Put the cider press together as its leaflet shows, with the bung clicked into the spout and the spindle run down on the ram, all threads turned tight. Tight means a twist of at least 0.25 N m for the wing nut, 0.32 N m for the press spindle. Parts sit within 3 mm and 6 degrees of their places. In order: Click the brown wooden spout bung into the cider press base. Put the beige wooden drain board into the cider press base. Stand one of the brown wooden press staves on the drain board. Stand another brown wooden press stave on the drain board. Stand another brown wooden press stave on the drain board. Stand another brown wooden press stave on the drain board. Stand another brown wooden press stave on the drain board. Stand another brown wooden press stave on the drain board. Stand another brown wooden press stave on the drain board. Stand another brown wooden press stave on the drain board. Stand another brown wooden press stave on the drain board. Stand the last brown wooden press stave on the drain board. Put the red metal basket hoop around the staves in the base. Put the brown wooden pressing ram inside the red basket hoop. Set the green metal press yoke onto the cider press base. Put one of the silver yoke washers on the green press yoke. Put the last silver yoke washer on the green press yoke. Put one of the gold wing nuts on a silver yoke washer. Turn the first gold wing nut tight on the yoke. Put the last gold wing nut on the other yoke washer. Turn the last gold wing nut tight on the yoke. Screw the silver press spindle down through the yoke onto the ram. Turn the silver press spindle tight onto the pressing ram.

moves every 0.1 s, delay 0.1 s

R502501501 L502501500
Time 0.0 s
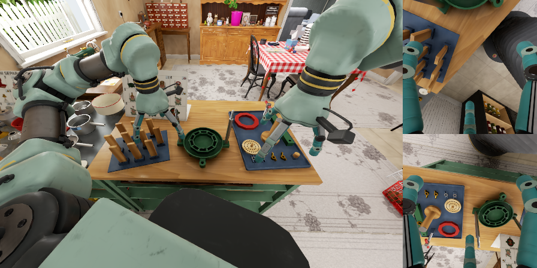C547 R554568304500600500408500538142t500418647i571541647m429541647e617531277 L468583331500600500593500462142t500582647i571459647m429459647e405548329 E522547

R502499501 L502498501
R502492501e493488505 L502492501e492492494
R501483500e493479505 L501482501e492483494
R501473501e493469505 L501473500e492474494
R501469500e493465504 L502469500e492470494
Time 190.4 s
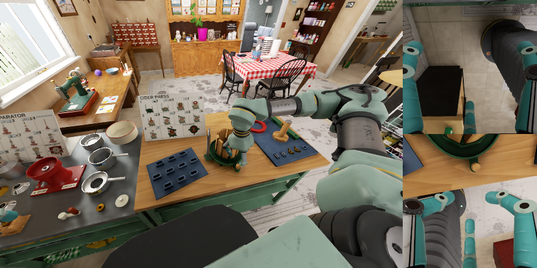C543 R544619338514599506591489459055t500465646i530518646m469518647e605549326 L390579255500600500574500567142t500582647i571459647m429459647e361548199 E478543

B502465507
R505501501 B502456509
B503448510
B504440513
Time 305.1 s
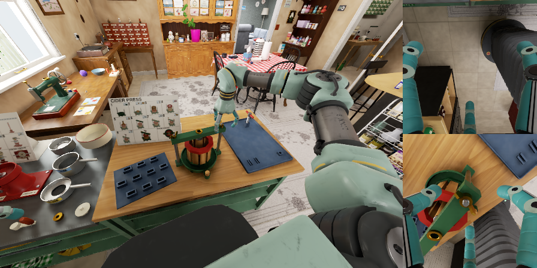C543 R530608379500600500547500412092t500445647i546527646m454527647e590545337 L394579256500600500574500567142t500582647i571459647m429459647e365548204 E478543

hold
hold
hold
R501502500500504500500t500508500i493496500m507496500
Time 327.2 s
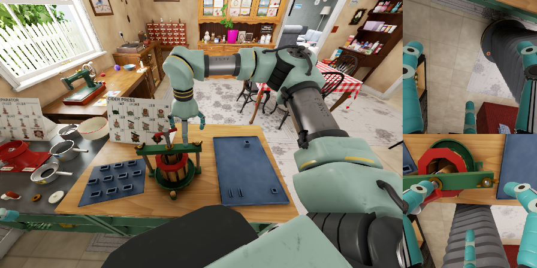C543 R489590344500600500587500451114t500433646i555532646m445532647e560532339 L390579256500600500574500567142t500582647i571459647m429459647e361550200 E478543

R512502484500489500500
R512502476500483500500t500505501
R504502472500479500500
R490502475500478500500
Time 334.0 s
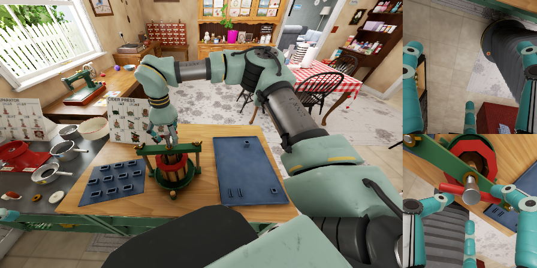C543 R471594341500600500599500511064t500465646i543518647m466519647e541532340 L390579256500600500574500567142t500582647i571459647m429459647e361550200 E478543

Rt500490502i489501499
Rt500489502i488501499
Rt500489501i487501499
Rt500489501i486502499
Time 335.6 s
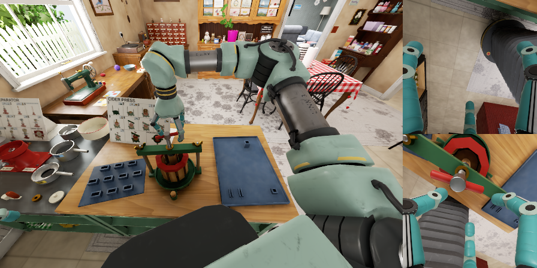C543 R479586343499600500599501510073t500454647i534527646m461522647e551528338 L390580256500600500574500567142t500582647i571459647m429459647e361550200 E478543

R580503516500490500500
R577509515500489499500
R565509512500490499500
R548509509500493499500
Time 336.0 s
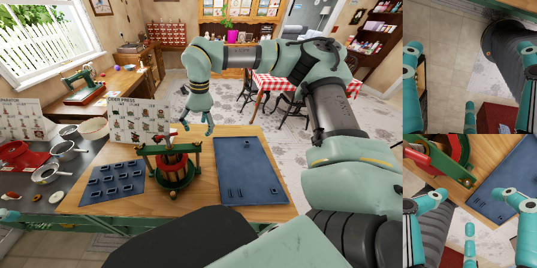C543 R504586348499600500598501519074t500455647i539522647m461522647e574528336 L390579256500600500574500567142t500582647i571459647m429459647e361550200 E478543

R530506505500495500500
R515503503
hold
hold
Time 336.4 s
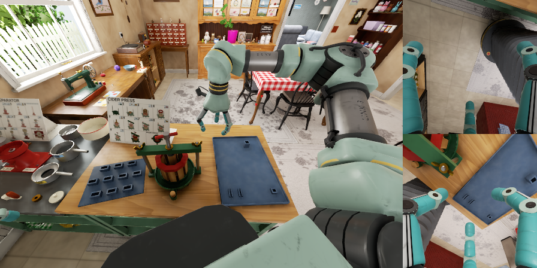C543 R516588351499600500596501526074t500455647i539522647m461522647e585530333 L390580256500600500574500567142t500582647i571459647m429459647e360550200 E478543

hold
R502501499
hold
hold
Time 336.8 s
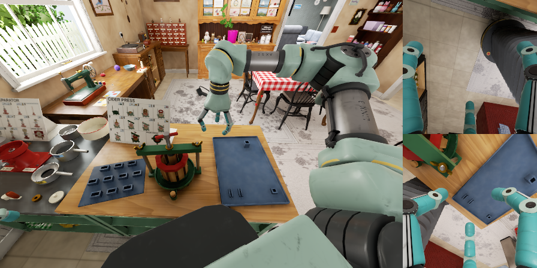C543 R517588351500600500596500527074t500455647i539522647m461522647e586530332 L390580256500600500574500567142t500582647i571459647m429459647e361550200 E478543

hold
R502501499
hold
hold
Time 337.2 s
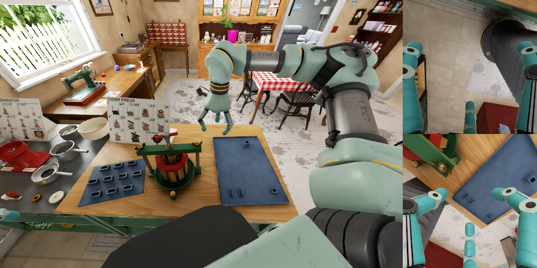C543 R517588351500600500596500527074t500455647i539522647m461522647e586530332 L390580256500600500574500567142t500582647i571459647m429459647e361550200 E478543

done
